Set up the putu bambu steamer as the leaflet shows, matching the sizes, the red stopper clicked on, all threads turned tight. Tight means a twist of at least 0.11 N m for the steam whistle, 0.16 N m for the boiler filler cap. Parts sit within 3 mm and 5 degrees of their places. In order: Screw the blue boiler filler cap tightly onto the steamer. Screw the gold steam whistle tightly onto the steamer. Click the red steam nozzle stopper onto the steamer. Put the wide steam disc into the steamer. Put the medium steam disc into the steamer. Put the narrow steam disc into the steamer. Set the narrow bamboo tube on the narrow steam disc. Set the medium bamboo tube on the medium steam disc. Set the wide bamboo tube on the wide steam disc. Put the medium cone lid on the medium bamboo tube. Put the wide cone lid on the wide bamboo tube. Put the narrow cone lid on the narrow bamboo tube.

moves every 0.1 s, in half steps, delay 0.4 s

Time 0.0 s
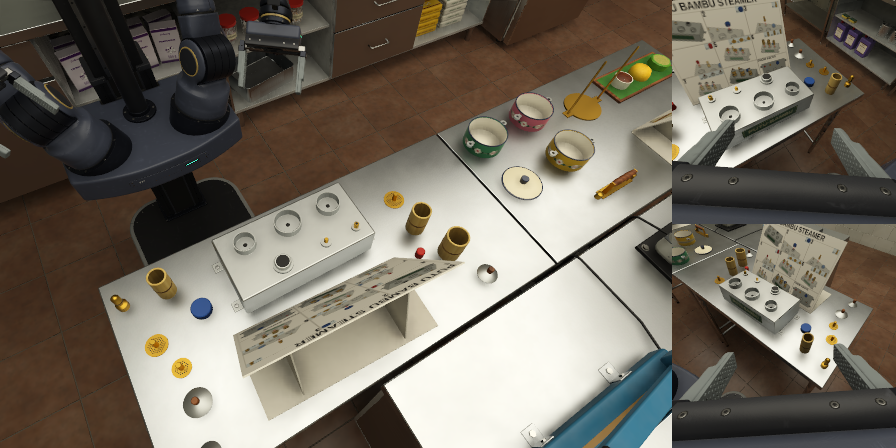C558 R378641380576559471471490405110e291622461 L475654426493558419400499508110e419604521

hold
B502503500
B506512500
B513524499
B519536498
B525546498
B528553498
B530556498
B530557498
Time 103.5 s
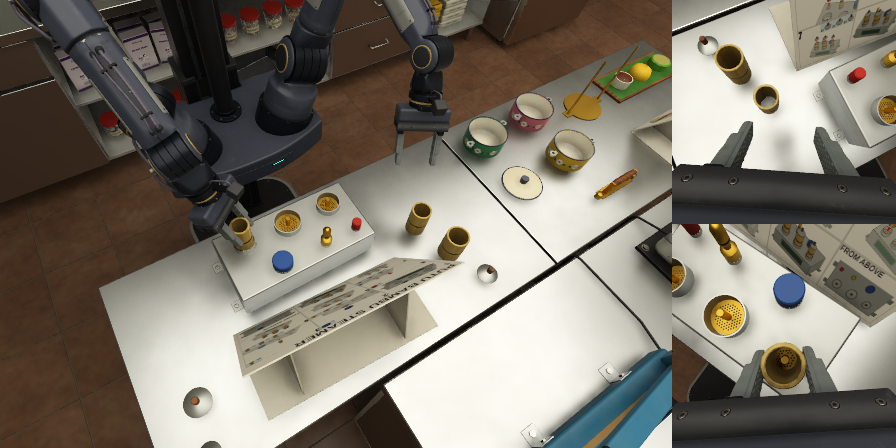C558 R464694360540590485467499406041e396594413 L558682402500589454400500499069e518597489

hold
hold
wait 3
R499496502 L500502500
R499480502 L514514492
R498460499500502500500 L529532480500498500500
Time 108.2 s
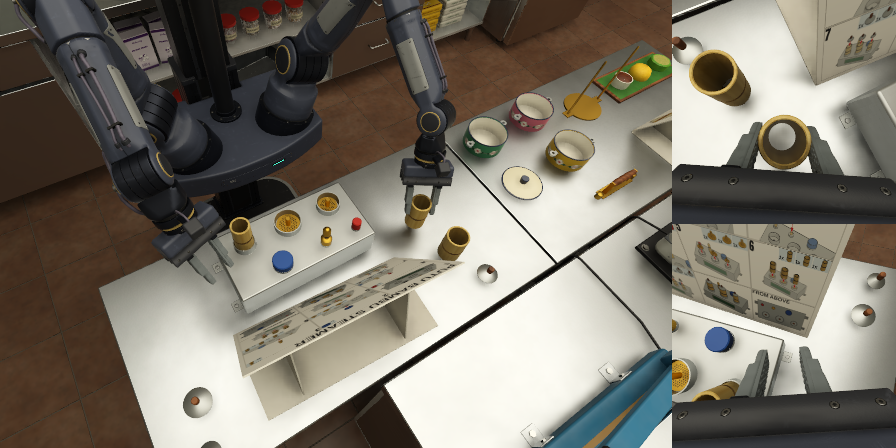C558 R458682332539587469437500422034e399594410 L562705385500589455400500502048e531605462

L381456505499520502500
L381460505499520502500
L381466505500520500500
L388476505500518500500
L420496504
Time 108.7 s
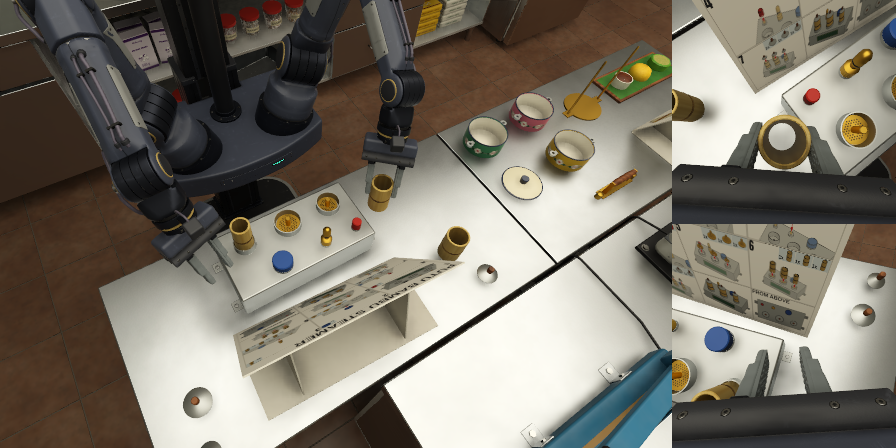C558 R457682332539587469437501422034e399594410 L535689386492589456402501520048e519597475

L452510503499504502500
L480512503499502502500
hold
hold
hold
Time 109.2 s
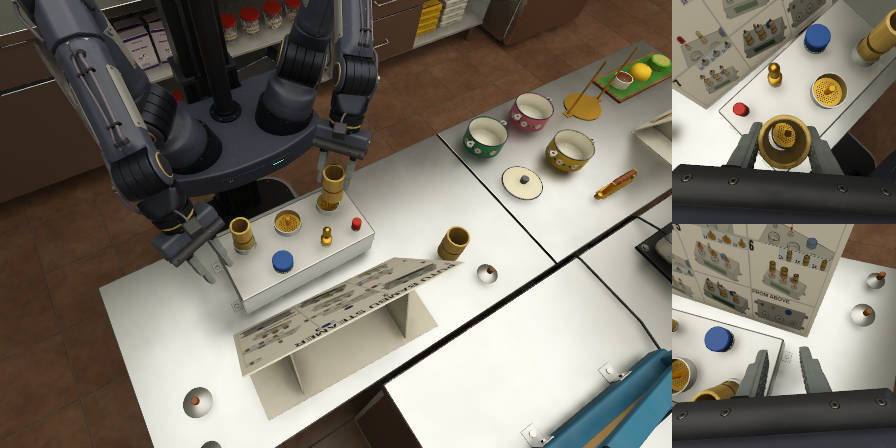C558 R457681332539587469437501422034e399594410 L509684387486589457405501532048e515596482

hold
L500514500
L501530498
L500534500
L499526502
L499522502
L499520502
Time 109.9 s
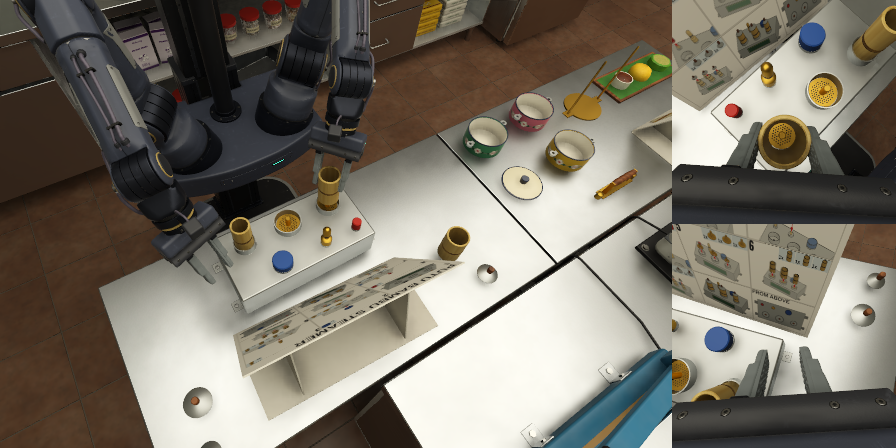C558 R457681332539587469437501422034e399594410 L508686387485589457406500533048e515596481

L499512502
hold
hold
L501498503500498500515
hold
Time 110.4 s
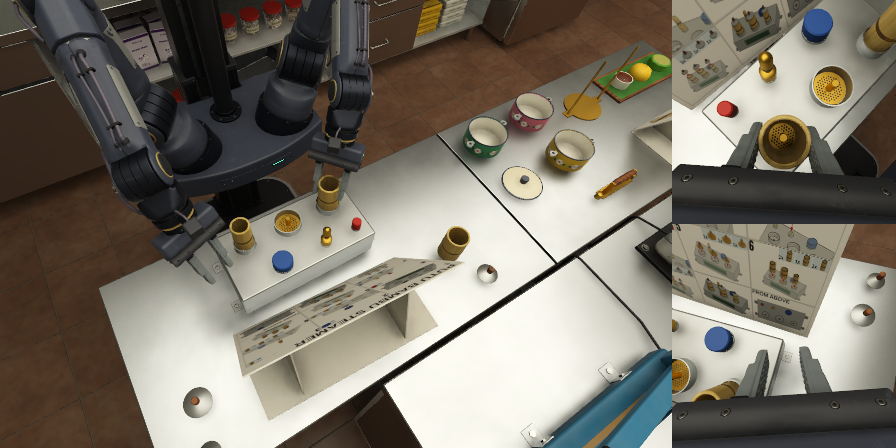C558 R457681332539587469437501422034e399594410 L508693386485589457406500533048e515596476

L499498502
hold
hold
hold
L499496502
L501478507
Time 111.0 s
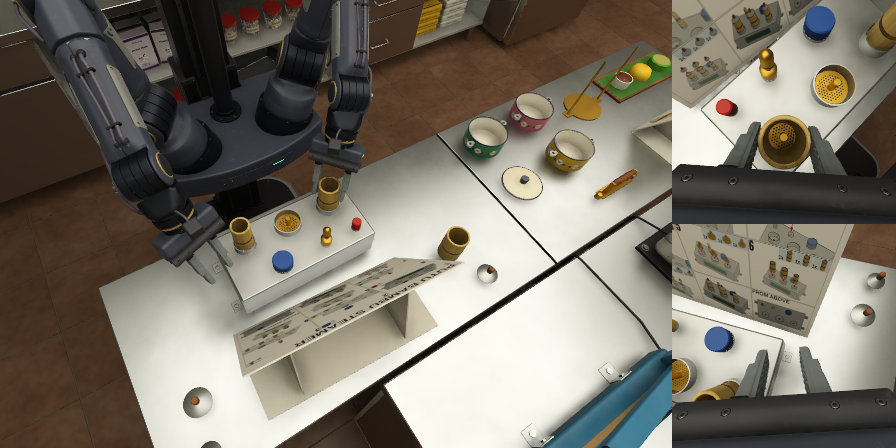C558 R457682332539587469437501422034e399594410 L508694386485589457405500532059e515596475

L507456513
L526432514498498499500
L550426514500496500513
L581448506500490500500
R499498502500502500500 L605482496498486499500
L618506489497484501500
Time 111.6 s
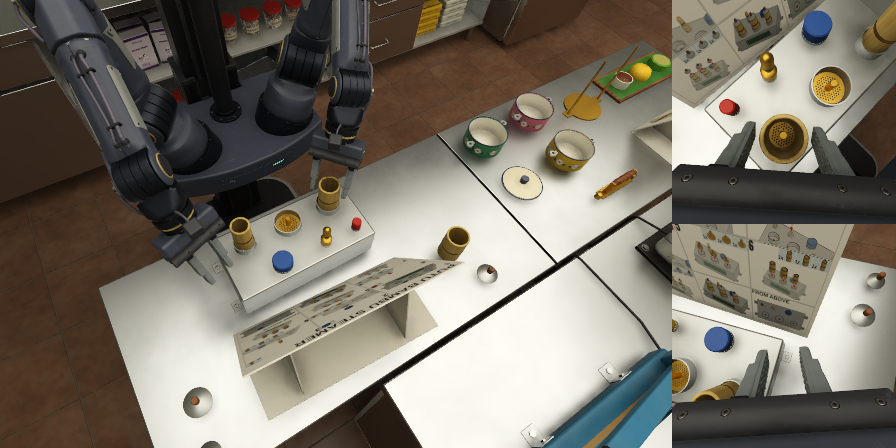C558 R457682332539587469437501422034e399594410 L509689387485589457405500532063e515596479

L620518486497484501500
R499500502 L618524485497484501500
L616528484496484498500e533514452
L613530485496484498500
L614534483496482500500
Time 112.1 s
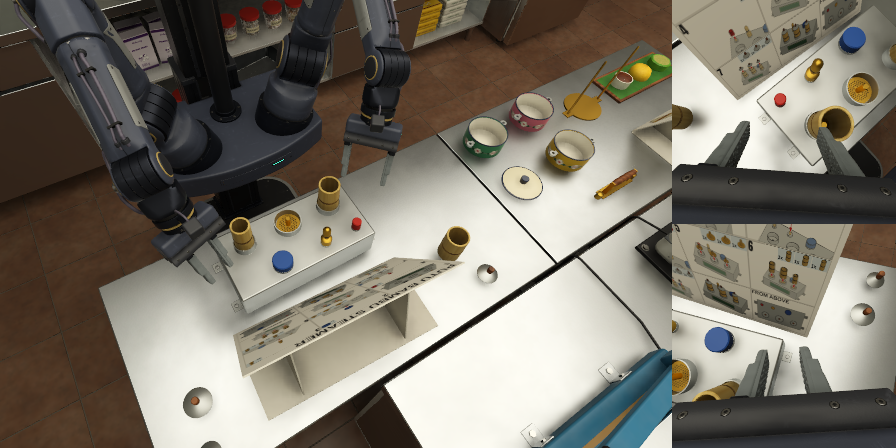C558 R457681332539587469437501423034e399594410 L530680387489588454403500524076e517596483

L613536482496482500500
L612538479496484500500
R499498502 L600538480496486500500
L589542480496488500500
L560536483
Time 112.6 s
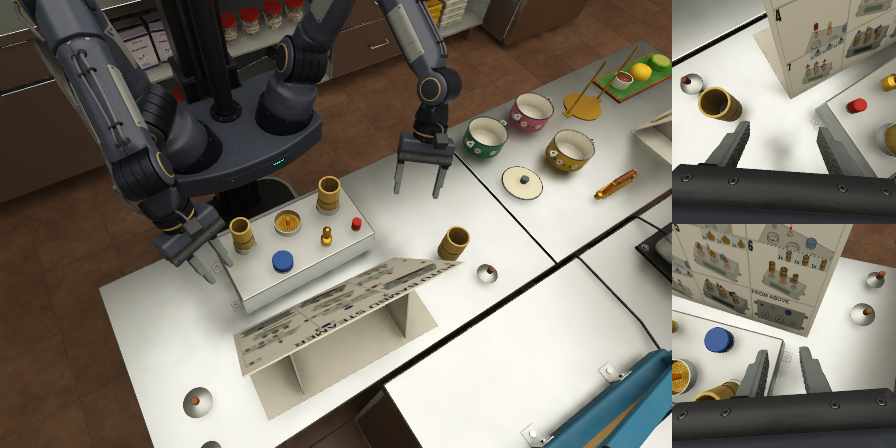C558 R457682332539587469437501423034e399594410 L560687383495587451400500510076e525600470

L533528486
L509514491
L501504498
hold
hold
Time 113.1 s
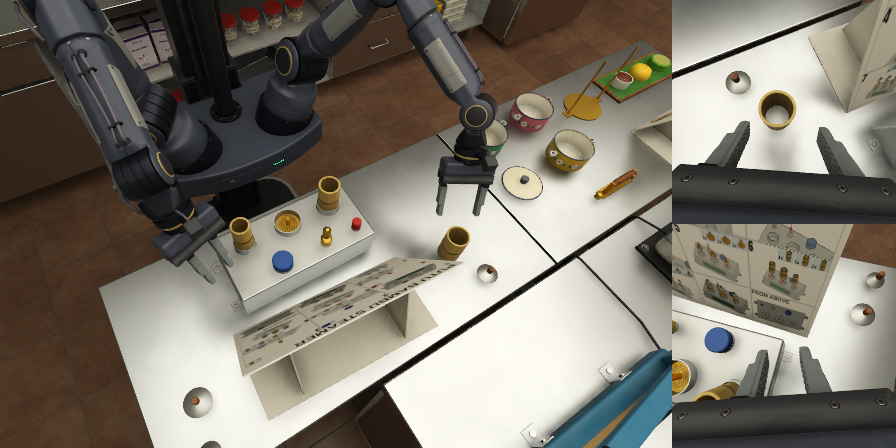C558 R458682332539587469437501423034e399594411 L585698378500586449400499499076e537610458

hold
hold
L498518487
L498542474
L497560464
L498562462
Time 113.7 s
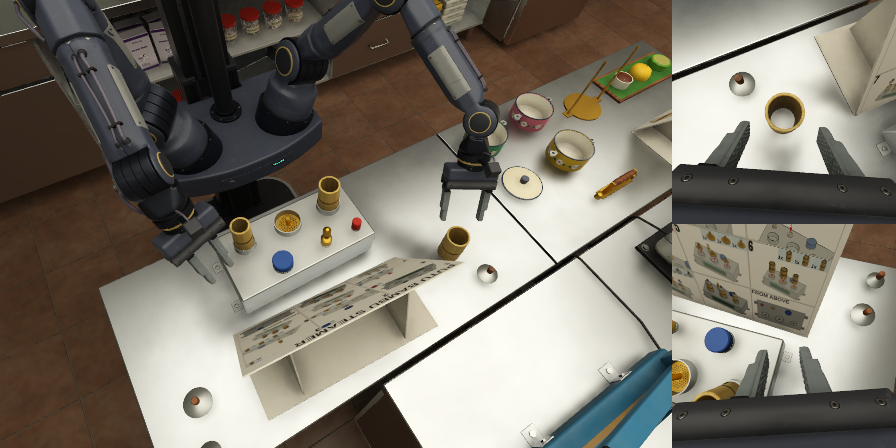C558 R457682332539587469437501423034e399594411 L586700376501586448400500499076e538611456

L499550472
L499534481
L500514491
hold
hold
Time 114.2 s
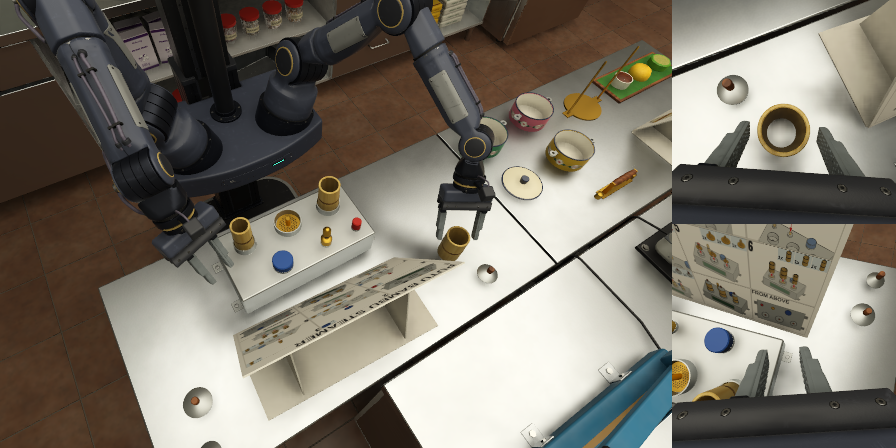C558 R458682332539587469437501423034e399594410 L586712369500586449400500499076e542617449

L498498504500500500470
hold
hold
hold
hold
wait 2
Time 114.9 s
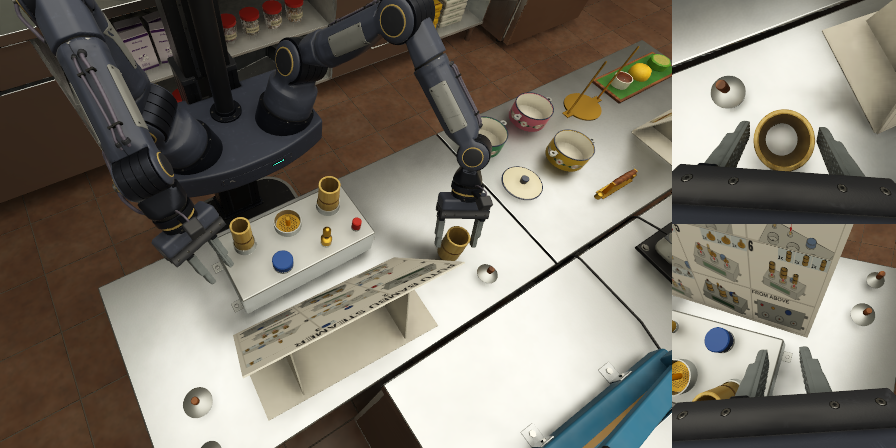C558 R457682332539587469437501423034e399594411 L586716367501586448400500499076e543621446

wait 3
L497476505
L494450511
L481418514501504498500
L461402513503508499500
L436402501503512499500
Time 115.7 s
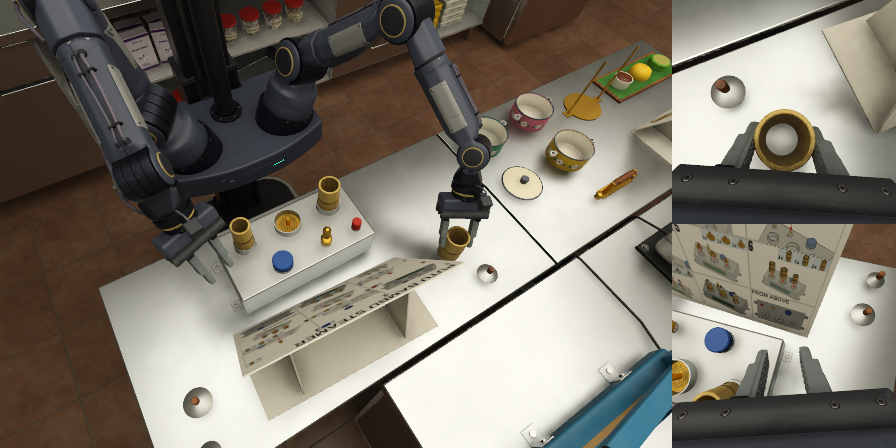C558 R457682332539587469437501423034e399594411 L586715367501586449400500499055e543621446

L417416489502514501500
L401434477502516501500
L395448472502516501500
L388458468502516501500
L385464469500516500500
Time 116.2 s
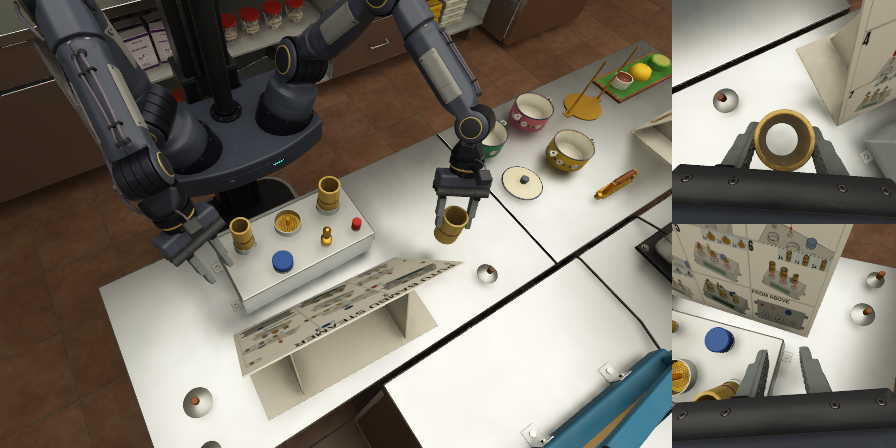C558 R457681332539587469437501423034e399594411 L576695369498586449400501505055e535610453

L382464474500516500500
L385464485500516500500e472484514
L380462493500518500500
L382464503500516500500
L380464514499516502500
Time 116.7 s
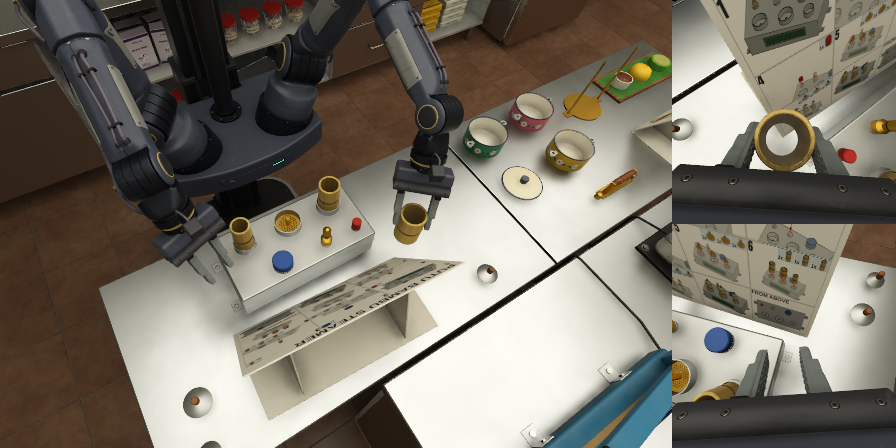C558 R457682332539587469437501423034e399594411 L549683361491587451402500519055e523603455

L385464523499516502500
L385466530499516502500
L384474537500516500500
L387492540499516502500
L392514539499516502500
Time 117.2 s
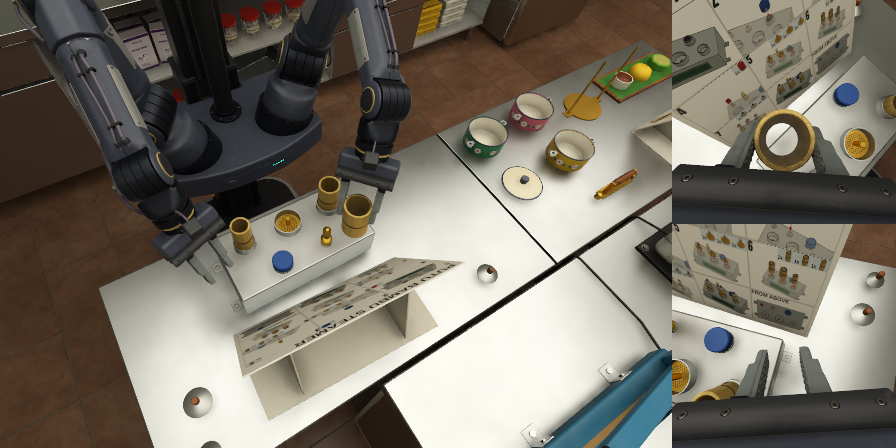C558 R457682332539587469437501423034e399594411 L518674361484587453405500532055e515598461

L415546531499514502500
L440570522500510500500
L470566513500506500500
L487548507
L500522504
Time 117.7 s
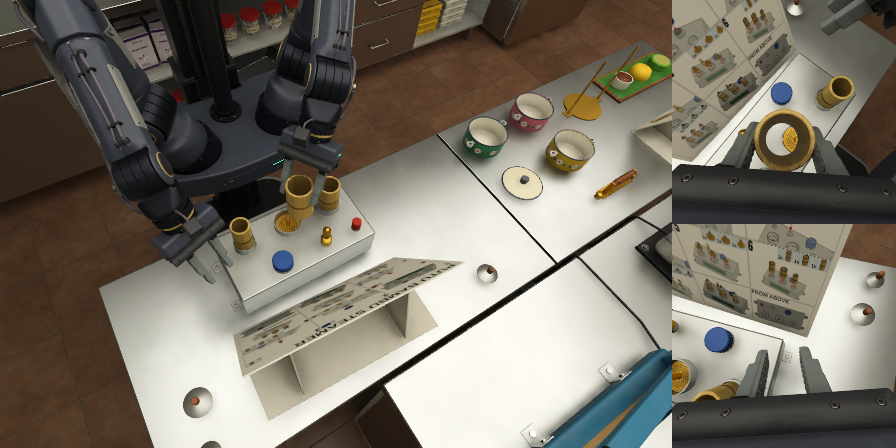C558 R457682332539587469437501423034e399594410 L490672370477586455411500545055e510595470

hold
hold
hold
L499500502
hold
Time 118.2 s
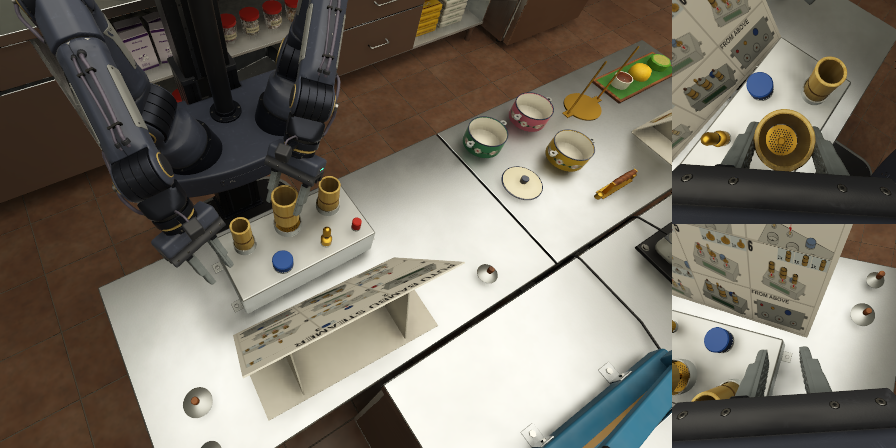C558 R457682332539587469437501423034e399594410 L484685372475586456413500549055e509596466

L500508504499500502500
L502522505
L501532507497500501500
L500532504
L499526502
L499522502
L499516502
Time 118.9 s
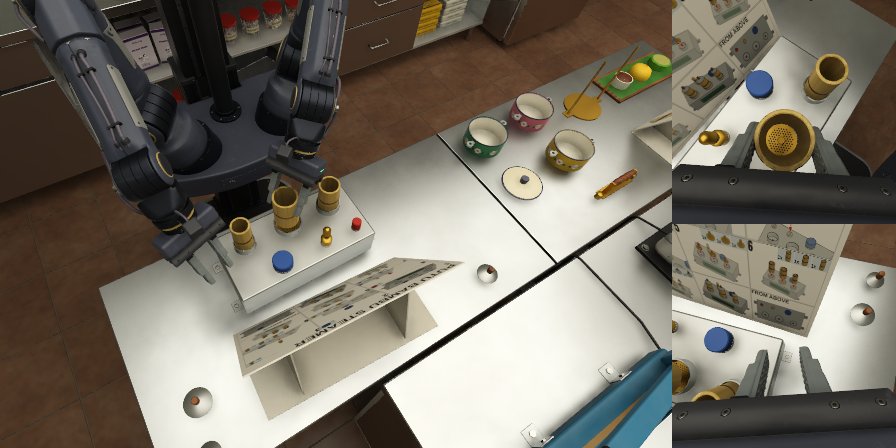C558 R457682332539587469437501423034e399594410 L484687372475586455413500549055e509596465

hold
hold
L499500502500500500515
hold
hold
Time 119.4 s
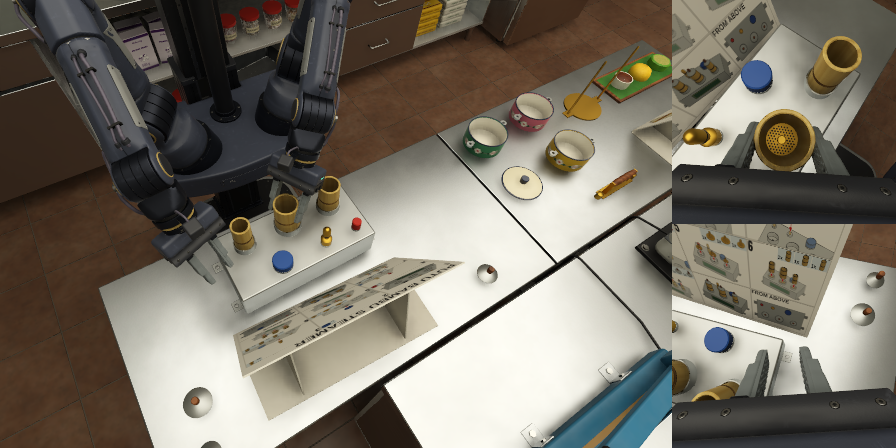C558 R457682332539587469437501423034e399594410 L484694373475585455413500549055e510597461

hold
L499494502
L501474503
L506450501
L530430500500498500500
L558428498500494500464
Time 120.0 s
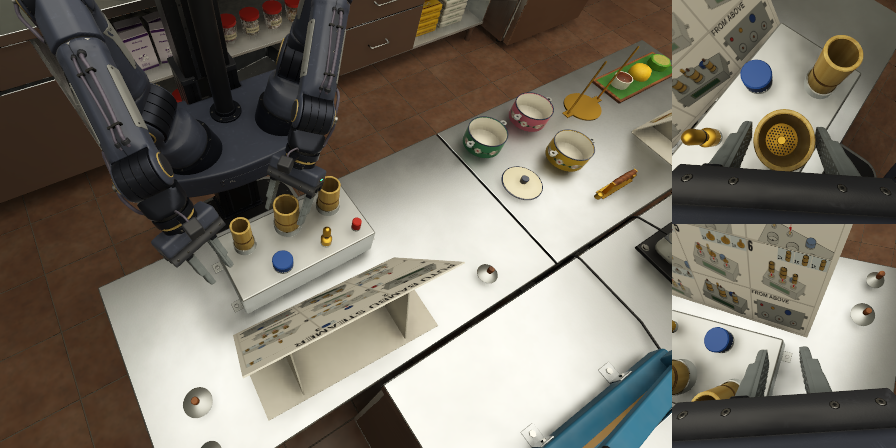C558 R457682332539587469437501423034e399594410 L484694372475586455413500549070e510597461

L593452497501488498500
L614482496501482498500
L628502495501478498500
L631510494501478498500
L628516495500478500500
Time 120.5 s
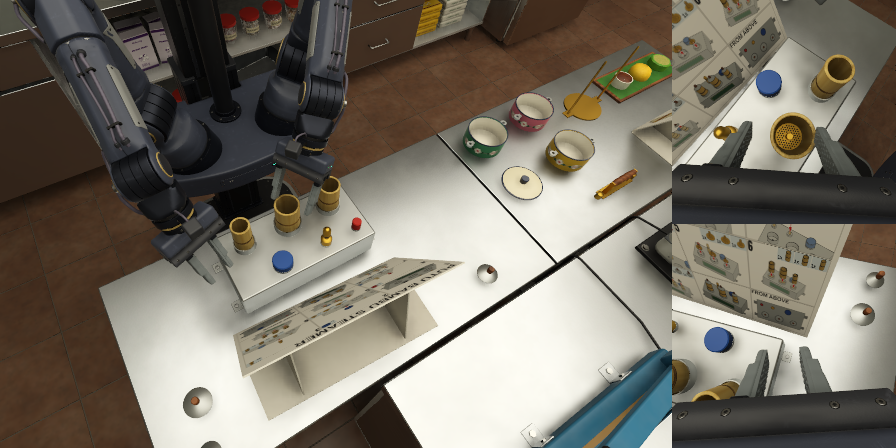C558 R457682332539587469437501423034e399594410 L490681372476585454412500547070e511596469

L626520494500478500500
L625522496498476499500
L624524495499478497500
L625524496498478499500
L626526494498478499500
